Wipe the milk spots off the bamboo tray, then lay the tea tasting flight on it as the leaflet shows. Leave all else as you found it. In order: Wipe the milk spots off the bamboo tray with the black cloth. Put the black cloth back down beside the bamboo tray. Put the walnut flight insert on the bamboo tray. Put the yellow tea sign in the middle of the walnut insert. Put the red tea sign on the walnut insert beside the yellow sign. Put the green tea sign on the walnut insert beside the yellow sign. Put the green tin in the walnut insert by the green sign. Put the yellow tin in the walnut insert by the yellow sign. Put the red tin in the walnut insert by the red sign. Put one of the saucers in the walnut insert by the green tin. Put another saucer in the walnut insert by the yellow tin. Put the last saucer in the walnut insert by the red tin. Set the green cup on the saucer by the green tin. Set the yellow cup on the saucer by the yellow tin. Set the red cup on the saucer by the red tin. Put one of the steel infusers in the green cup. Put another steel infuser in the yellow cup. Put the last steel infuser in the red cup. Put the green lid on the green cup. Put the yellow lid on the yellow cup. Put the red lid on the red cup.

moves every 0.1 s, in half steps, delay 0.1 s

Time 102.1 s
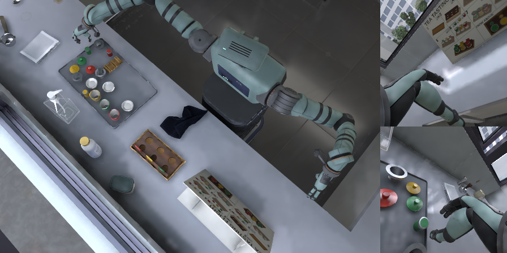C570 R371848493500600500401500488041t513513605i518566606m504566605e464789515 L639833304500600500540500592081t513510603i518411604m503411605e682831375

hold
hold
R502498499
R503498498
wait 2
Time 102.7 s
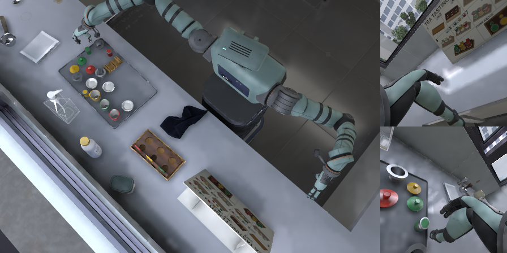C570 R371848492500600500401500488041t513513605i518566606m504566605e464789515 L638833304500600500540500592081t513510603i518411604m503411605e682831375

R500504493
R502514485
R503526482
R503532482
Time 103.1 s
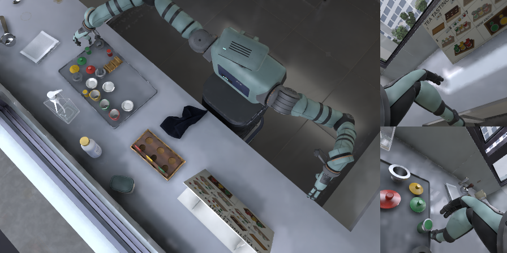C570 R371851490500600500401500488041t513513605i518566606m504566605e463789514 L639834304500600500540500592081t513510603i518411604m503411605e682831375

R503534486
R501534495t500505500i500496500m500497500
R502526499t500505499i500497499m500499499
R503516501t501509498i500495499m500498499
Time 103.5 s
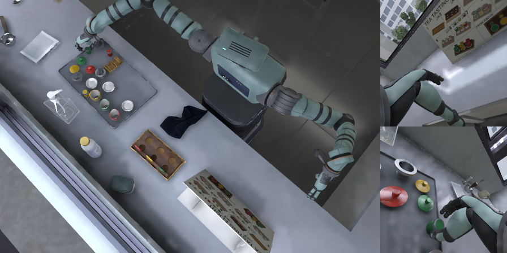C570 R371859488500600500401500488038t513515605i518565606m504565605e461791513 L638833304500600500540500592081t513510603i518411604m503411605e682831375

R503506501t500502500i500497500m500496500
Rt500503500i500497500m500499500
R501496502t500505499i500496499m500498500
Rt500502500i500497500m500497500
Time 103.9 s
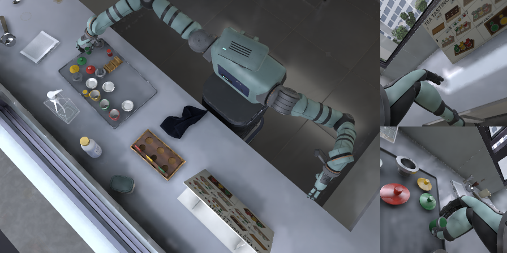C570 R372861488500600500401500488029t513519604i518560605m504562605e461792512 L639833304500600500540500592081t513510603i518411604m503411605e682831375

Rt500506500i500493500m500491500
Rt500502501i500492501m500489501
Rt500498500i500496500m500498500
Rt500502499i500500499
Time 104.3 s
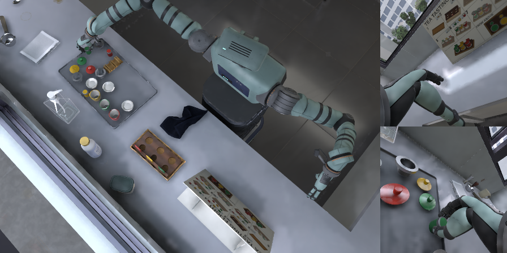C570 R371861488500600500401500488022t513521605i518554606m504557606e461792512 L639833304500600500540500592081t513510603i518411604m503411605e682831375

Rt500508498i500499499m500500498
Rt501513497i499497499m500498499
Ri499495499m500496499
Rm500495499
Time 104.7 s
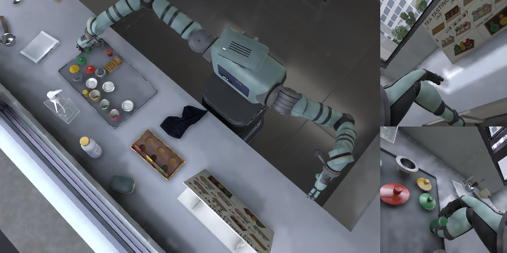C570 R371861488500600500401500488021t513523604i518555605m504558605e461792512 L638833304500600500540500592081t513510603i518411604m503411605e682831375

Rt500505499i500496499m500496499
hold
hold
R503480501t500506499i500497499
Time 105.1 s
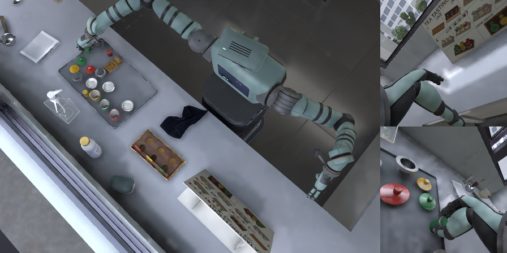C570 R371861488500600500401500488020t513523604i518554605m503558605e461792512 L639833304500600500540500592081t513510603i518411604m503411605e682831375

R506462494500498500500
R519448477500488500500
R534444456500480500500
R548456433499470498500
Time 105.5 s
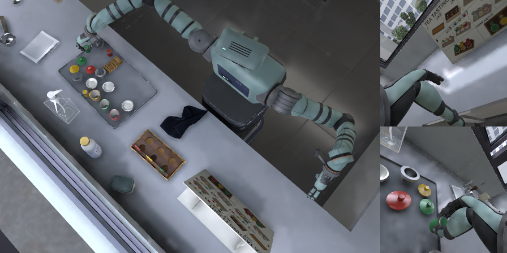C570 R374853484500600500402500483020t513523604i518554605m503558605e463790514 L638833304500600500540500592081t513510603i518411604m503411605e682831375

R557474421499464498500t500508498i499496499m500496499
R561488416500460500500t500509498
R564496412500460500500i500495499m500495499
R564498412499460498500t500510497m500494498
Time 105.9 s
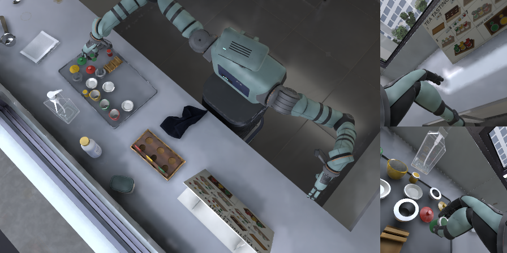C570 R386848467499600500410500457020t513523604i517554605m503558605e466787517 L639834304500600500540500592081t513510603i518411604m503411605e682831375

R564498412499460498500
R564498412499460498500
R564498412499460498500
R564498412499458498500
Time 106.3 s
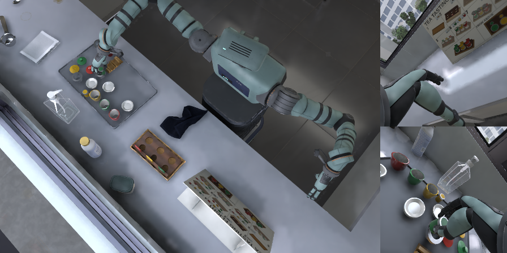C570 R398848450500600501424500435019t513524604i518553605m503558605e466786516 L639834304500600500540500592081t513510603i518411604m503411605e682831375

R564498412499458498500
R564498412499460498500
R562498413499460498500
R562498413497460499500
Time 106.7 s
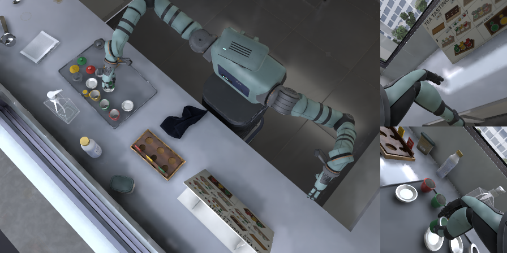C570 R413848428500600501450501413019t513524604i518553605m503558605e461789511 L639834304500600500540500592081t513510603i518411604m503411605e682831375

R562498413497460499500e469508453
R563498415500460500500e468508447
R562496413500462500500
R563498415499462498500
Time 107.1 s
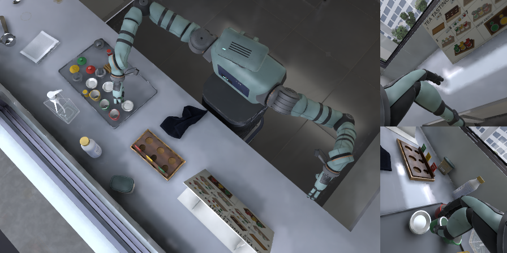C570 R425848411500600500475500403019t513524604i518553605m503558605e454791502 L639834304500600500540500592081t513510603i518411604m503411605e682831375

R563496415497460499500
R563496415497460499500
R561498416500462500500
R561498416500462500500
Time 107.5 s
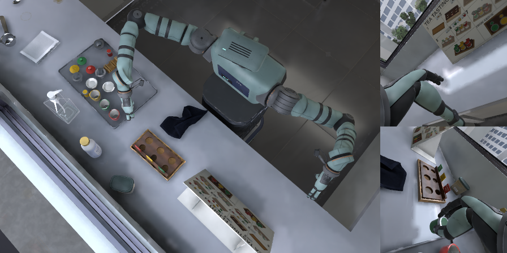C570 R440848390500600500508500400019t513524604i518553605m503558605e448795487 L639834304500600500540500592081t513510603i518411604m503411605e682831375

R562496413497460499500
R563498415497460499500
R561498416498462501500e501516401
R561496416498462501500
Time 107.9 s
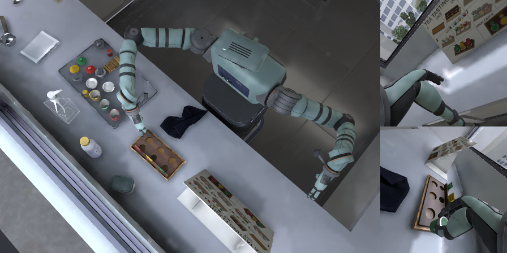C570 R452849373501600500534500406019t513524604i518553605m503558605e444800467 L639834304500600500540500592081t513510603i518411604m503411605e682831375

R561496416498462501500
R561496416500462500500
R561498416500462500500
R561498416497462499500
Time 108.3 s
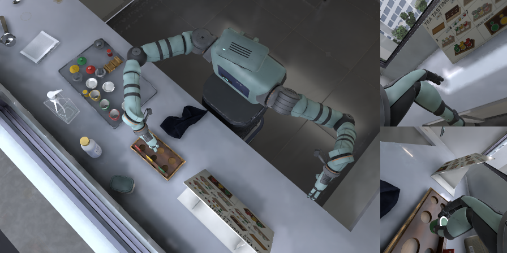C570 R465848354501600501560501420019t513524604i518553605m503558605e448804443 L639834304500600500540500592081t513510603i518411604m503411605e682831375

R559500420497462499500
R550510432498468501500
R539520448497476502500t499509498m501494498
R522524470497486502500
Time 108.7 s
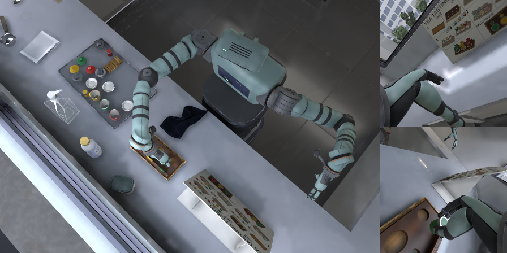C570 R479851334501600501581500442019t513524604i518553605m503558605e461809420 L639834303500600500540500592081t513510603i518411604m503411605e682831375

R506522491
R499512503
hold
hold
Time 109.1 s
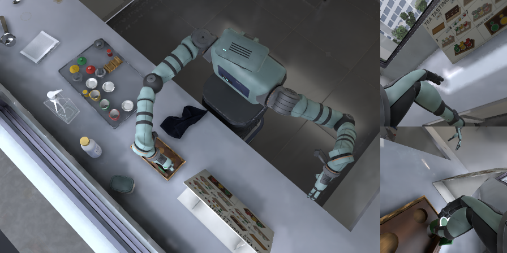C570 R481855331500600500584500445019t512523604i518552605m503558605e466812414 L639834304500600500540500592081t513510603i518411604m503411605e682831375

hold
hold
hold
R499496505
hold
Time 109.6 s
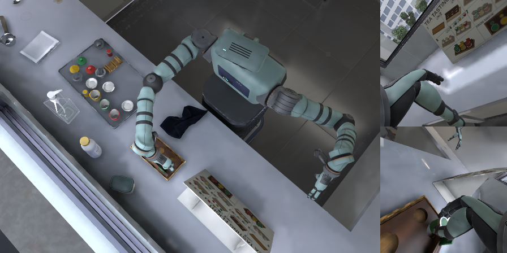C570 R481855331500600500584500445019t512523604i518552605m503558605e466812414 L639834304500600500540500592081t513510603i518411604m503411605e682831375

hold
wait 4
R498498504
R495502503497500499500t501510498i499496499
R495506503496500500500
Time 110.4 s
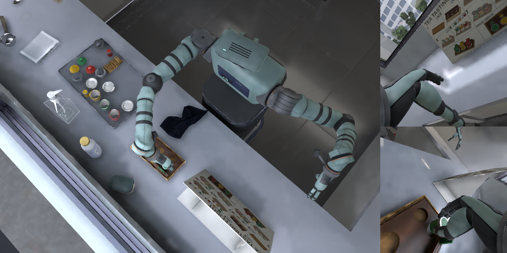C570 R481855332500600500584500445019t512523604i518552605m503558605e466812415 L639834304500600500540500592081t513510603i518411604m503411605e682831375

R498506504
R498506504t501508498i499498499m501495498
R498508504498500501500t501507498
R499508503
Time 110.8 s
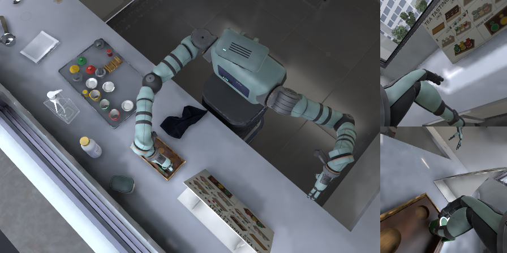C570 R480857332500600498584499445019t513523604i518553605m503558605e465813415 L639834304500600500540500592081t513510603i518411604m503411605e682831375

R499508503t500507498
R500508504
R502508503
R501506502
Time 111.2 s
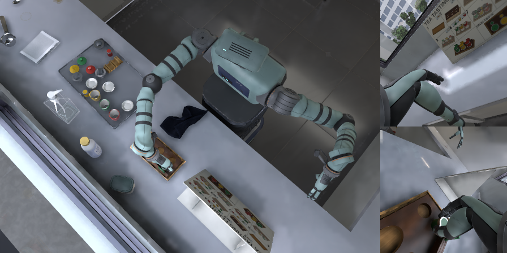C570 R480860332500600498584499445020t513523604i517553605m504558605e465815416 L639834304500600500540500592081t513510603i518411604m503411605e682831375

R499500503
R500498504
Rt500508498
hold
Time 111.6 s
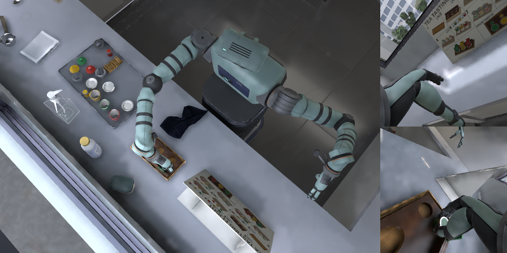C570 R480861332500600497584499445020t513523604i517553605m504557605e465816416 L639834304500600500540500592081t513510603i518411604m503411605e682831375

Rt500504499i500499500m500498499
R499496503t500499500i500501500m500501500
hold
R502494503t500498500i500502500m500501500
R502486503t500498500i500503500m500502500
R499474503t500496500i500504500m500504500
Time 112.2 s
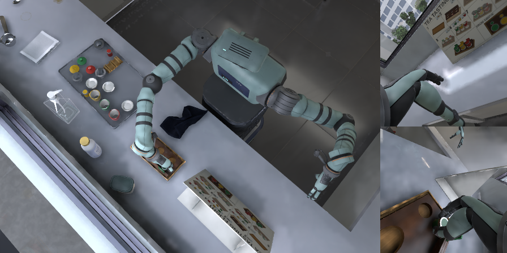C570 R480860331500600498584499445023t513521604i517554605m504559605e465815416 L639834304500600500540500592081t513510603i518411604m503411605e682831375

R499462503t500491500i500511500m500509500
R500454504t500491500m500507500
R489456513500504500500i500508500
R474462527499514498500
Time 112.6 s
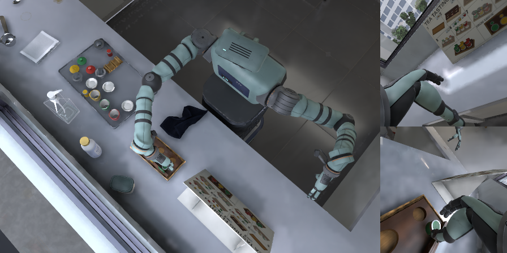C570 R480852332500600497583499445040t513513604i517564605m504567605e465812416 L639834304500600500540500592081t513510603i518411604m503411605e682831375

R454472547499524498500
R434482565502532499500t500501500m499499500
R425488573502538499500t500501500
R422492575501540497500
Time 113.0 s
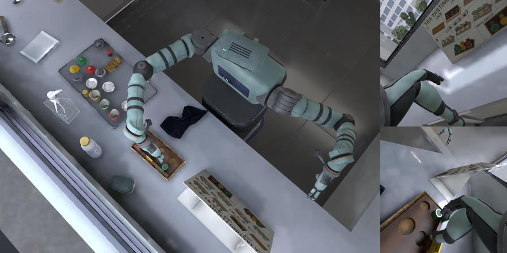C570 R470848340499600497573499432043t513512604i517566605m504567605e455809428 L639834304500600500540500592081t513510603i518411604m503411605e682831375

R422494575501542497500m500499500e463486593
R422494575502542499500e472482589
R421494574502540499500e481484584
R421496574502540499500e487486578
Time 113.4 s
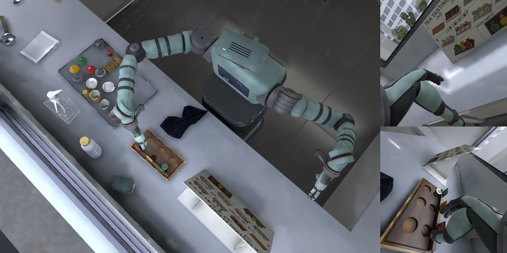C570 R451846358500600498544498410041t513513604i517566605m503566605e446806449 L639834304500600500540500592081t513510603i518411604m503411605e682831375

R422496575500540500500e491486578
R422494575500540500500e496486575
R422494575502540499500e501484567
R421494574502540499500
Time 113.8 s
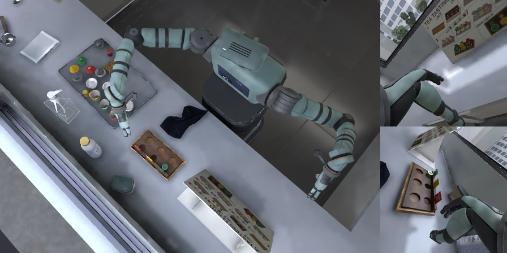C570 R433846374500600498515498401041t513513604i517566605m503566605e444802467 L639834304500600500540500592081t513510603i518411604m503411605e682831375

R421494574502540499500
R422494575502540499500
R424494574500540500500
R424494574500542500500
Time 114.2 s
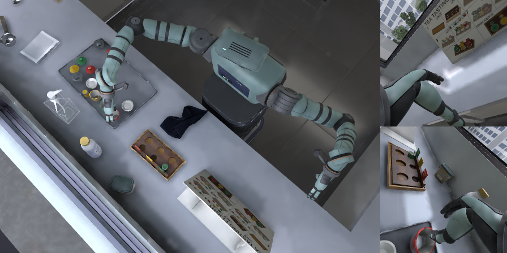C570 R416845391500600499484499401041t513513604i517566605m503566605e446799480 L639834304500600500540500592081t513510603i518411604m503411605e682831375

R421494574503542501500
R422494573503540501500
R422494573500540500500
R421494574500542500500e508492514
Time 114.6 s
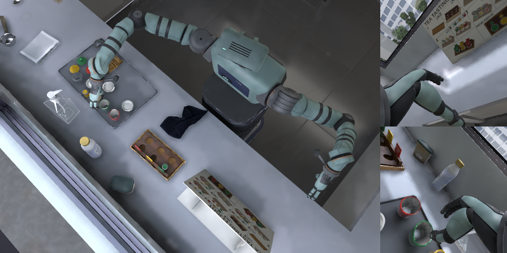C570 R398845407500600499454500411041t513513604i517566605m503566605e448798489 L639834304500600500540500592081t513510603i518411604m503411605e682831375

R422492575501542502500e505488509
R424494574501540502500
R430500566501536502500
R441508557503532501500
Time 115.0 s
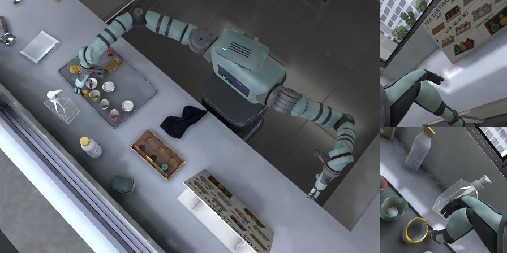C570 R381844423501600499429500429041t513513604i517566605m503566605e449796491 L639834304500600500540500592081t513510603i518411604m503411605e682831375

R458514539501522502500
R479520520501512502500
R495516508
hold
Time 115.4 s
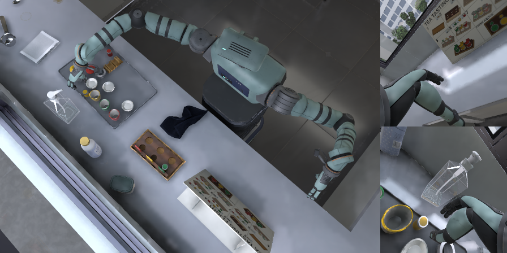C570 R373848430501600500420500440041t513513604i517566605m503566605e448798490 L638834304500600500540500592081t513510603i518411604m503411605e682831375

R503498501500500500500
hold
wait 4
R503496498
hold
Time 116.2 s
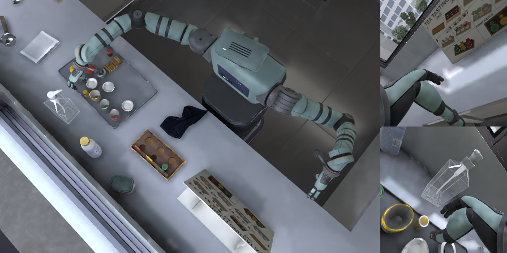C570 R373849430501600500420500440041t513513604i517566605m503566605e448798490 L639834304500600500540500592081t513510603i518411604m503411605e682831375

hold
R503498501
R506504494
R511514487
R514524480
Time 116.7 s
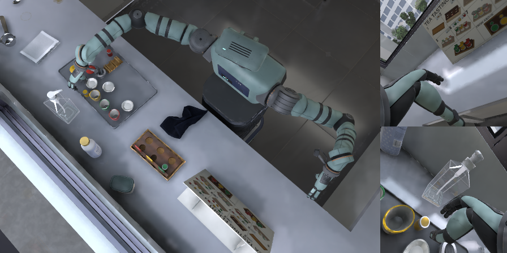C570 R374849429501600500420500440041t513513604i517566605m503566605e448798490 L639834304500600500540500592081t513510603i518411604m503411605e682831375

R513530478498500501500
R510534485
R506534494t500503500i500498500m500497500
R503526501t500505500i500496500m500495500
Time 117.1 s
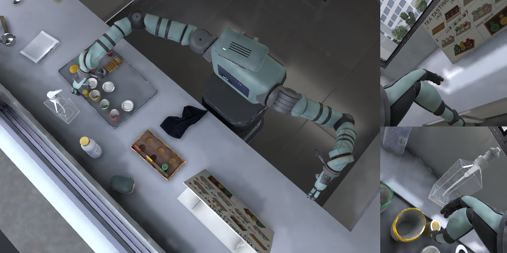C570 R376855425500600500420500440041t513513604i517566605m503566605e447801489 L639834304500600500540500592081t513510603i518411604m503411605e682831375

R501518502
R501508502t500501500i500498500m500499500
Rt500503500i500498500m500499500
Rt500501500
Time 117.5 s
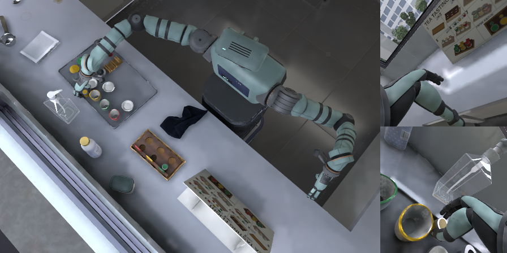C570 R376861424500600499420500440033t513517604i517563605m503562605e447802488 L639834304500600500540500592081t513510603i518411604m503411605e682831375

Rt500502500i500499500
Rt500506499i500497500m500497500
Rt500504500m500495500
Rt500509500i501492500m500490500
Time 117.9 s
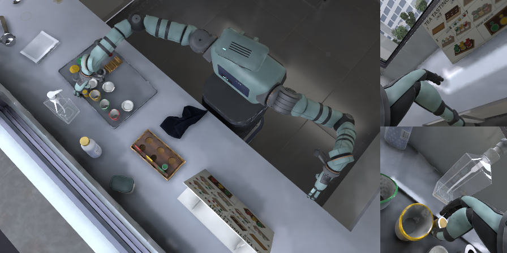C570 R376861424500600499420500440030t513519604i517561605m503561605e447802488 L639834304500600500540500592081t513510603i518411604m503411605e682831375

Rt500502501i501496501m501500500
Rt500503499i501500500m500501499
Rt500507497i500500499m500500498
Rt500508497i499498498m500497498
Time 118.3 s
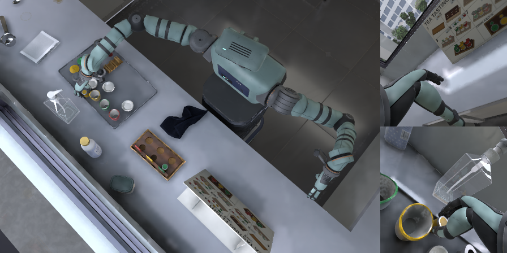C570 R376861424500600499420500440024t513521605i518556605m504559605e447802488 L639834304500600500540500592081t513510603i518411604m503411605e682831375

Ri499497499m500496499
Rt500507499i499496500m500494499
Rt500504499i500498500m500495499
hold
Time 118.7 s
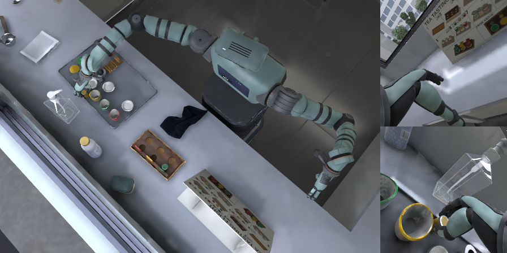C570 R376861424500600499420500440021t513524603i517556604m503559605e447802488 L639834304500600500540500592081t513510603i518411604m503411605e682831375

hold
R503480501t499505499
R503460498501498502500
R514440489501492502500
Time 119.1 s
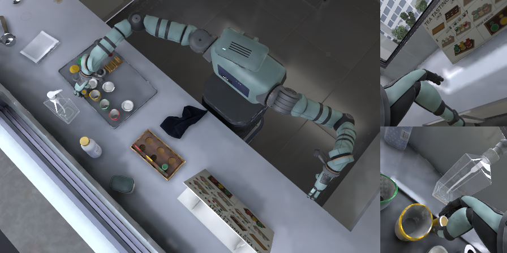C570 R376860424500600499420500440021t513523604i518556604m503558605e447802489 L638834304500600500540500592081t513510603i518411604m503411605e682831375

R530426477500484500500
R551432460499472498500
R566450446500462500500t500507499i500498500
R574468437500456500500t500508498m501495499e497490490
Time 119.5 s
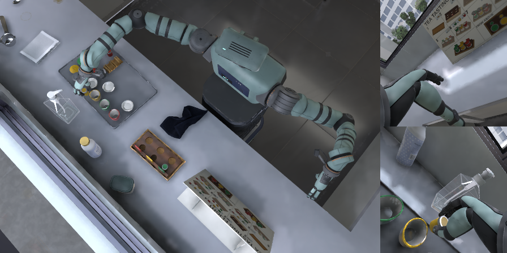C570 R382846419500600500428499431022t513523604i518556604m503558605e448797490 L639834304500600500540500592081t513510603i518411604m503411605e682831375

R576482433501452497500t500509498i500497499e494496483
R578492432499452498500e493502476
R580500431500452500500t500509498i500496499m500494499
R580500431500452500500
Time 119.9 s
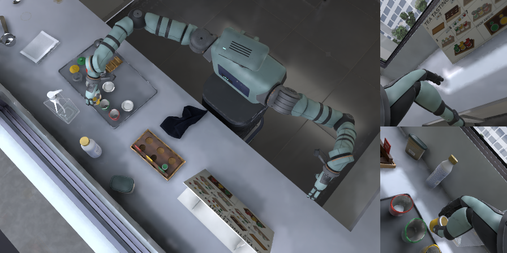C570 R398842404500600500456500410021t513524604i518555604m504558605e448796487 L639834304500600500540500592081t513510603i518411604m503411605e682831375

R581502432499452498500
R579502433499452498500
R579502433499452498500
R578502432500452500500t500507498i500498500e493514441
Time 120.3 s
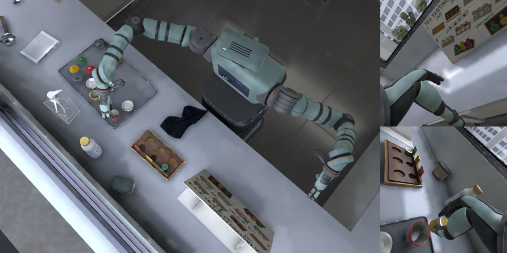C570 R416843389499600500491500400020t513524604i518555605m503558606e445799479 L639834304500600500540500592081t513510603i518411604m503411605e682831375

R578502432500452500500t499506499i500499500e495512433
R579502433500452500500
R579500433499454498500m500495498
R579500433499454498500
